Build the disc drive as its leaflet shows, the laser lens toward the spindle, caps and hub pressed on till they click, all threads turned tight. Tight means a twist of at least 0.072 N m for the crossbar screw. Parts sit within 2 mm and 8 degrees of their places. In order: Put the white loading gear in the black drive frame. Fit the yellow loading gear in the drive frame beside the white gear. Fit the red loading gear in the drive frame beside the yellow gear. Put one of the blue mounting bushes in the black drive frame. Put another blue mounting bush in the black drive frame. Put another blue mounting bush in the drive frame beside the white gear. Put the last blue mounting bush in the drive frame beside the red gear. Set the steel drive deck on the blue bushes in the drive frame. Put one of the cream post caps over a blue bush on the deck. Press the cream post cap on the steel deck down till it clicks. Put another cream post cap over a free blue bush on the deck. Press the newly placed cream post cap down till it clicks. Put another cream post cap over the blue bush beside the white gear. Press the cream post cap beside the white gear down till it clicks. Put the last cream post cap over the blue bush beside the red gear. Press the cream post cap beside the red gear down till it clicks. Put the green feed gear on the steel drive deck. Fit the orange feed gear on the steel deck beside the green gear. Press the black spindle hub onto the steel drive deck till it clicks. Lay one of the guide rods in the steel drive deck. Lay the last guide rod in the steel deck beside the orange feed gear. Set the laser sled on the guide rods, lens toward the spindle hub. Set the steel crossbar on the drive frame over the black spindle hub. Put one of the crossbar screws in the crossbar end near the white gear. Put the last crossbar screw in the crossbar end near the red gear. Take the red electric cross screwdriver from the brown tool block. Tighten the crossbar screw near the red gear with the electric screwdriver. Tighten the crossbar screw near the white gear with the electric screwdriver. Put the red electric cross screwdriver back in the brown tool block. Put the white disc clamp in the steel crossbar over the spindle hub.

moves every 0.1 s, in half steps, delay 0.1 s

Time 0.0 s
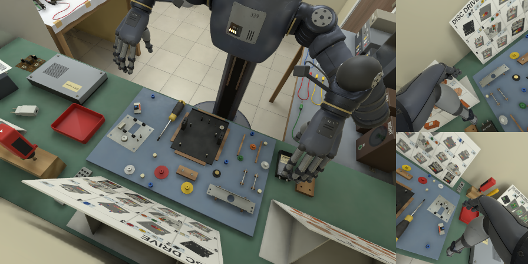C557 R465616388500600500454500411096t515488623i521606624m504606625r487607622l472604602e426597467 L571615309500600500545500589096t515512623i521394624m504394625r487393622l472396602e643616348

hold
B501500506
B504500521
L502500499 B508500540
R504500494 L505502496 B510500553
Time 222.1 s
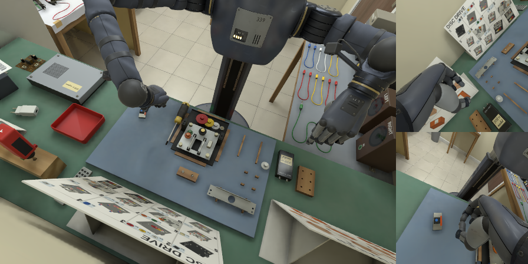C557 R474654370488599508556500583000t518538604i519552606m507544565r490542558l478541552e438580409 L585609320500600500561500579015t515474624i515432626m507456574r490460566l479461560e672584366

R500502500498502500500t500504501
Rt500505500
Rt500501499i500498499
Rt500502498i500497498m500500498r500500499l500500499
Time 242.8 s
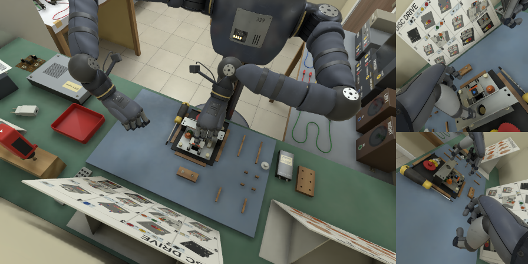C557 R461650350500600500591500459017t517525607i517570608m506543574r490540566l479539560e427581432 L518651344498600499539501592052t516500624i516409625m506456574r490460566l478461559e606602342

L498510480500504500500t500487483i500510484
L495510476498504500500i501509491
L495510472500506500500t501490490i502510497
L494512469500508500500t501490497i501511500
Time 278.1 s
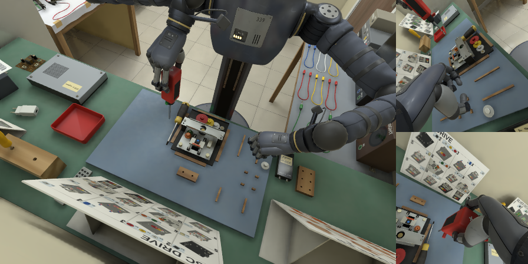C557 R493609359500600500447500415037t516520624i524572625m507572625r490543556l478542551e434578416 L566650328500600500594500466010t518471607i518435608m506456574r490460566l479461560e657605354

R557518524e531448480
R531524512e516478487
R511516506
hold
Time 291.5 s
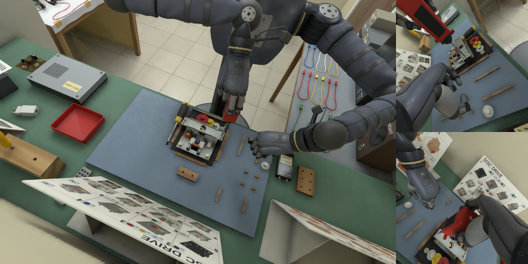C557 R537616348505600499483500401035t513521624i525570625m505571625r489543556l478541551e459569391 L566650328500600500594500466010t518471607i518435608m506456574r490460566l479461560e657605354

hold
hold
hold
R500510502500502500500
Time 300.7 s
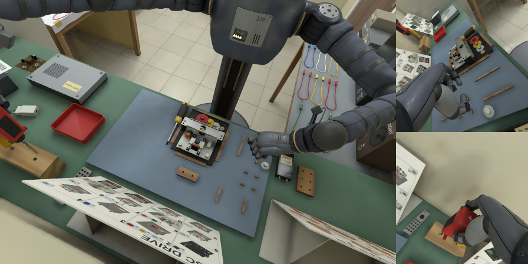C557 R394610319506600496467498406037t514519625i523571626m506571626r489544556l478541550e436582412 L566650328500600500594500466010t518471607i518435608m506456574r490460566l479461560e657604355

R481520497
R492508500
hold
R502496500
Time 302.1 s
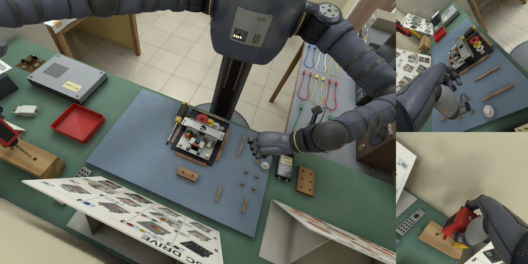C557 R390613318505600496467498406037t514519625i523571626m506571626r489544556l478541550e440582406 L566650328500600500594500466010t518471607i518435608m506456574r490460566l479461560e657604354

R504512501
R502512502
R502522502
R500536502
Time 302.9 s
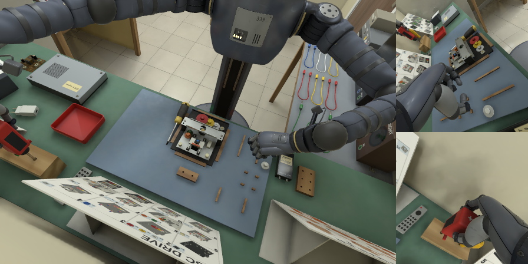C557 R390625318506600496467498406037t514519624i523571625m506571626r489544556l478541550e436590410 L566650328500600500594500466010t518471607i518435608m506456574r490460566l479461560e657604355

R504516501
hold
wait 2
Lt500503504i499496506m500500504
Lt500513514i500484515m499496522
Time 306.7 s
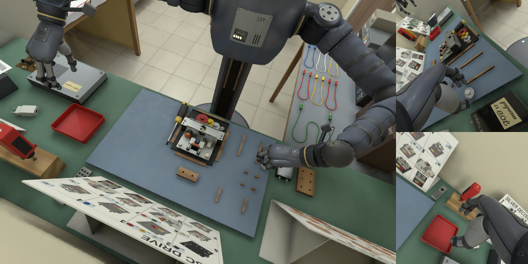C557 R416619366501600499466499406061t515509625i524584626m506584626r490540566l478539559e424592465 L579665326495600502592505462034t515477624i524429625m506428626r490460566l479461560e664611361

R506584511
R503572504
R500546500
R500520500
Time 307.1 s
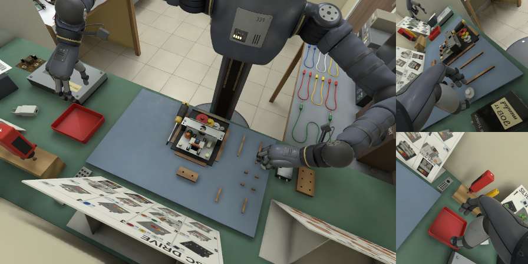C557 R418636368500600500466500406061t515509625i524584626m506584626r490540566l478539559e425594472 L579665326495600502592505462034t515477624i524429625m506428626r490460566l479461560e664611361

hold
hold
hold
L498512500t500496500i500505500m500506500
L496524503500502500500
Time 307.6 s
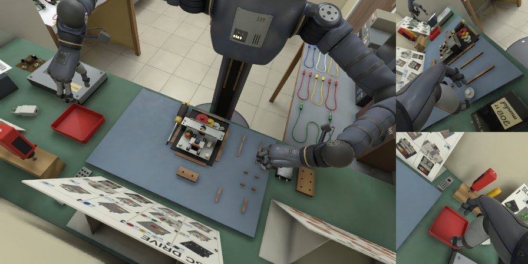C557 R417637368500600500466500406061t515509625i524584626m506584626r490540566l478539559e425594472 L579664326495600502592505462034t515477624i524429625m506428626r490460566l479461560e664611361

L498522502i500506500m500506500
L500514502t500497501i500506500m500506500
Lt500497501i500506500m500506500
Lt500496500i499506500m500506500
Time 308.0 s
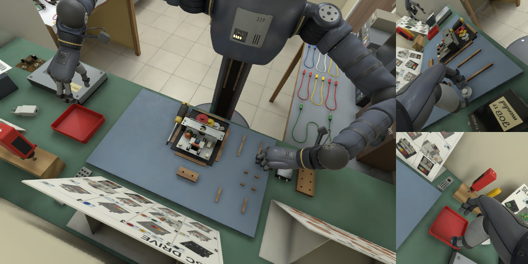C557 R417637368500600500466500406061t515509625i524584626m506584626r490540566l478539559e425594472 L578669326495600502592505462023t515473624i524435626m506436626r490460566l479461560e663612361

Lt500494500i499506500m500506500
Lt500499499i500506500m500501499
Li500506500
Li500506500
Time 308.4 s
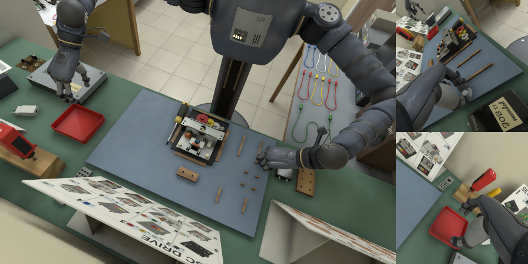C557 R417637368500600500466500406061t515509625i524584626m506584626r490540566l478539559e425594472 L578669327495600502592505461013t515470625i524443626m507440626r490460566l479461560e663612361

Lt500497499i500501499m500503499
Lt500492499i499502498m500505499r500500499l500500499
Lt500490498i499502498r500500497l500500497
Lt500495499i499502499m500502499
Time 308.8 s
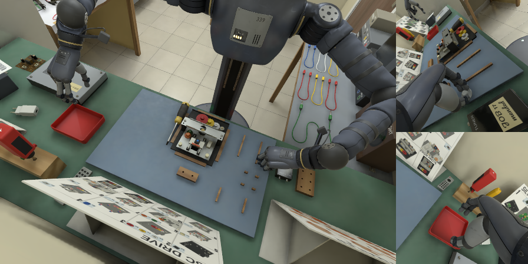C557 R417637368500600500466500406061t515509625i524584626m506584626r490540566l478539559e425594472 L578669327495600502592505461010t515469624i524446625m507442625r490460566l479461560e663612361

Lt501496499r500500497l501500497
L500498500t501495499i500503499m499502499r500500497l501499498
L500492500l501499498
L500482500r500500497l500500498
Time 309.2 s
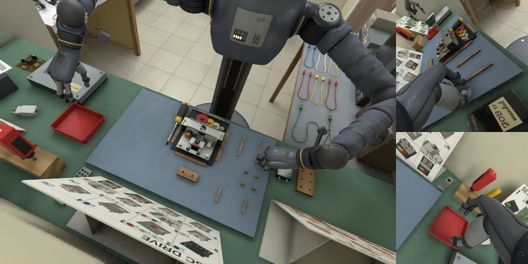C557 R417637368500600500466500406061t515509625i524584626m506584626r490540566l478539559e425594472 L578669327495600502592505461008t515467624i523446625m506443624r490460562l479461556e663612361

L500460500r500499498l500500498e506478499
L496440501l500499498
L480426510
L459422522r500499499
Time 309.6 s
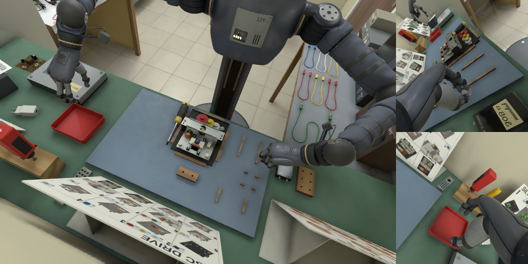C557 R417637368500600500466500406061t515509625i524584626m506584626r490540566l478539559e425594472 L578660327495600502592505462007t515467624i524447625m506443624r490459559l479460554e664609360

L435440533
L416466540r500499500e459486469
L405486547
L403496547
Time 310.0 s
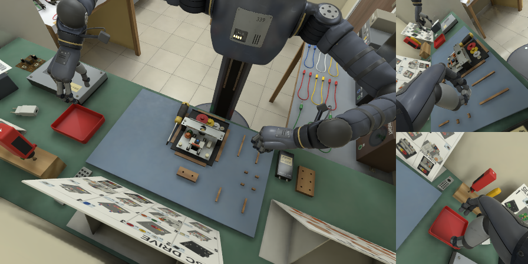C557 R417637368500600500466500406061t515509625i524584626m506584626r490540566l478539559e425594472 L565648333496600502592505461007t515467624i524447625m506444624r490458558l479459553e658605355

L404500549l500500501
L405500549
L405500549e429496471
L405502547e426494474
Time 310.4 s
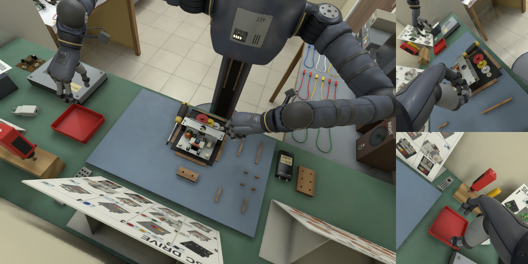C557 R417637368500600500466500406061t515509625i524584626m506584626r490540566l478539559e425594472 L544647344496600502592505461007t515467624i524447625m506444624r490458559l478459554e644606348

L409508546e423500478
L418516542t501494499m501502500l501500499e424504484
L444526527t501493498i499503499m500503499r500500499
L472532513i499504499r500500498
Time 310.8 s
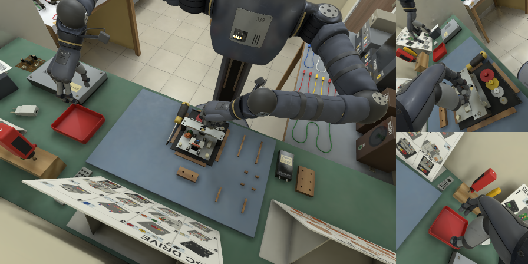C557 R417637368500600500466500406061t515509625i524584626m506584626r490540566l478539559e425594472 L524649354496600502592505461006t515467624i524447625m506443625r490458559l478459554e627605343

L493522505t501494498l500500499
L500508500t501496499i499503499m500503499
Lr500500501
L500500500l500500501
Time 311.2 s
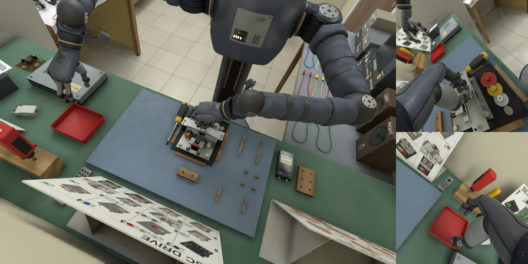C557 R418637368500600500466500406061t515509625i524584626m506584626r490540566l478539559e425594472 L521654356495600502592505461005t515466624i524447625m506444625r490458557l479459552e623607343

Lt500495499
L500502500500498498500
L498504500499498496500
L498508500499500496500
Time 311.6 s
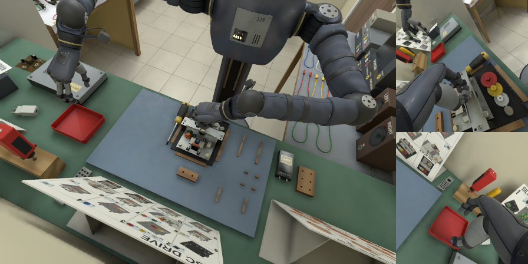C557 R417637368500600500466500406061t515509625i524584626m506584626r490540566l478539559e425594472 L521654356496600502592504462006t515467624i524447625m506444625r490458559l478459553e623607343

L500510500
L500510502
L502508502
L502506500
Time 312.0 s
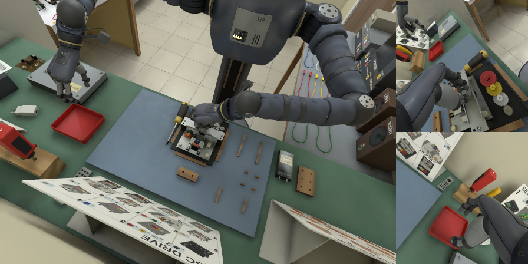C557 R417637368500600500466500406061t515509625i524584626m506584626r490540566l478539559e425594472 L520656356498600502592503462006t515467624i524447625m506444625r490458559l478459553e622608343

hold
hold
hold
Lt500497499i500501500m500501500
Lt501500500i500500501m500501500
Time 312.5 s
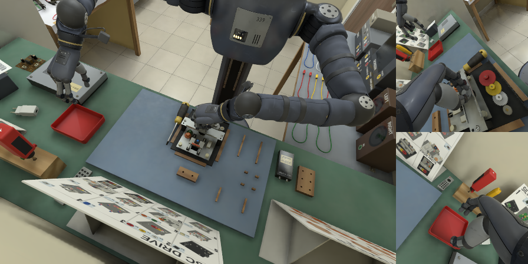C557 R417637368500600500466500406061t515509625i524584626m506584626r490540566l478539559e425594472 L520657356498600502592503462006t515467624i524447625m506444625r490458559l478459553e622608343

Lt500502500i500499500m500499500
Lt500503500i500497500m500497500
Lt500504500i500496499m500495500
Lt500507500i500488500m500490500r500500502l500500501
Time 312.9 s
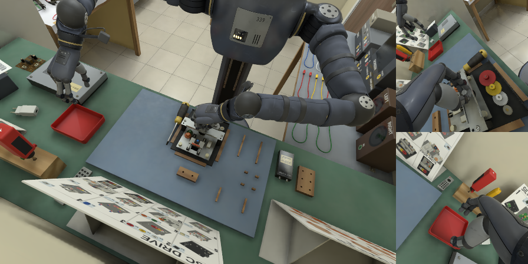C557 R417637368500600500466500406061t515509625i524584626m506584626r490540566l478539559e425594472 L520657356498600502592503462009t515469624i524446625m506443625r490458559l478459553e622608343

Lt500514500i500481500m500484500l501502503
Lt500521500i500475500m500478500
Lt500515500i500481500m500483500r500500502l500500502
Lm500490500l500500502
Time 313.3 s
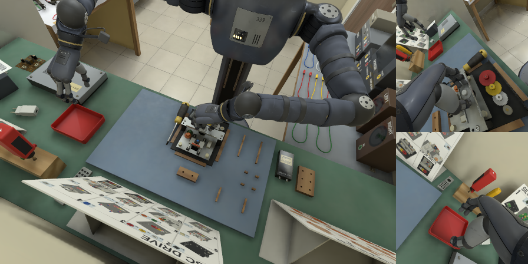C557 R417637368500600500466500406061t515509625i524584626m506584626r490540566l478539559e425594472 L520657356498600502592503462041t515482625i524427625m506426625r490458561l479461556e622608343

Lr500500502
Lr500500502l501501503
Ll500500502
Lr500500502l500500502
L500494500r500501501
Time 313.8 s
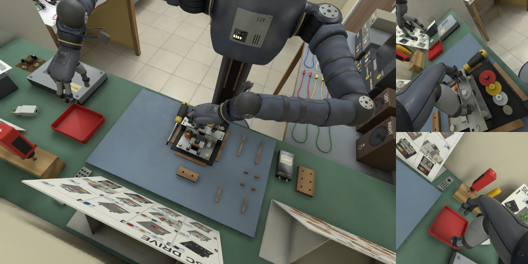C557 R417637368500600500466500406061t515509625i524584626m506584626r490540566l478539559e425594472 L520657356498600502592503462059t515491624i524416625m506416625r490458564l479461559e622608343

L500482502r500501501
L500464502r500501501
L500448500
L506430499r500501501
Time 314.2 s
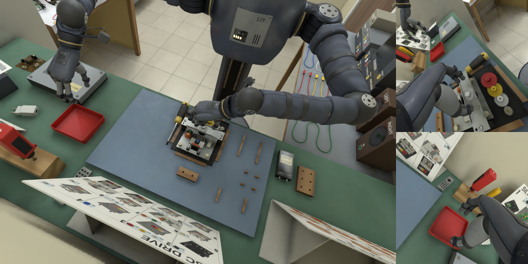C557 R417637368500600500466500406061t515509625i524584626m506584626r490540566l478539559e425594472 L520651356498600502592503462059t515491624i524416625m506416625r490459565l478461560e622607343

L516414497500500498500e509450496
L538414495e531446500
L564428492e556462508
L587454487500500498500
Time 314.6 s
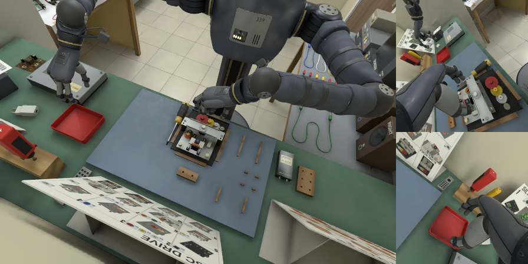C557 R417637368500600500466500406061t515509625i524584626m506584626r490540566l478539559e425594472 L526634355498600501593502462059t515491624i524416625m506416625r490460566l479461560e625597343

L599478485
L601494485500500498500
L599502485
L581506489500500498500e574502535
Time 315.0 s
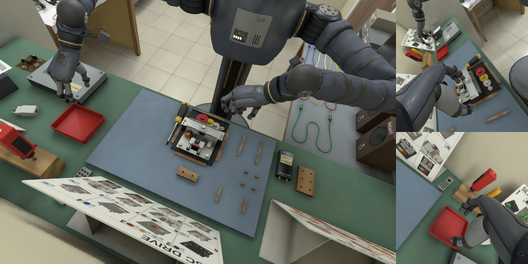C557 R418637368500600500466500406061t515509625i524584626m506584626r490540566l478539559e425594472 L547629352499600500593501462059t515491624i524416625m506416625r490460566l479461560e644596347

L560510493
L534512496
L514506497
hold
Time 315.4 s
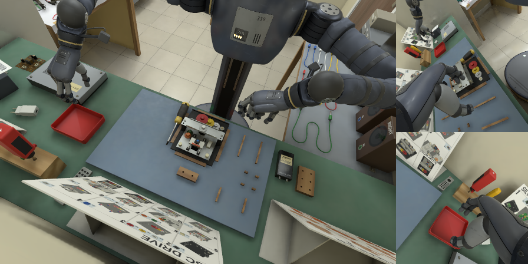C557 R418637368500600500466500406061t515509625i524584626m506584626r490540566l478539559e425593472 L559631350500600500593500462059t515491624i524416625m506416625r490460566l479461560e656597353

hold
L498500500
hold
hold
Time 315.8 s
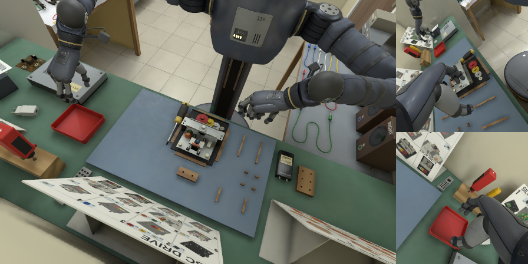C557 R417637368500600500466500406061t515509625i524584626m506584626r490540566l478539559e425593472 L559631350500600500593500462059t515491624i524416625m506416625r490460566l479461560e656597353

hold
hold
hold
hold
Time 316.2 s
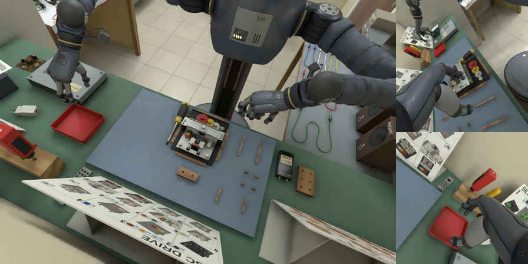C557 R417637368500600500466500406061t515509625i524584626m506584626r490540566l478539559e425593472 L559631350500600500593500462059t515491624i524416625m506416625r490460566l479461560e656597353

hold
hold
hold
hold
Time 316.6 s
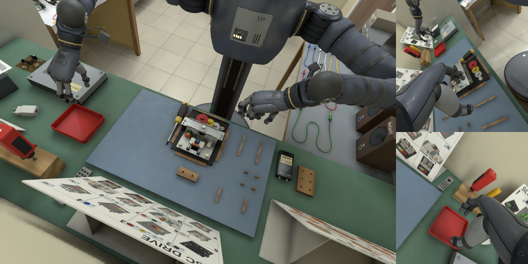C557 R417637368500600500466500406061t515509625i524584626m506584626r490540566l478539559e425593472 L559631350500600500593500462059t515491624i524416625m506416625r490460566l479461560e656597353

done
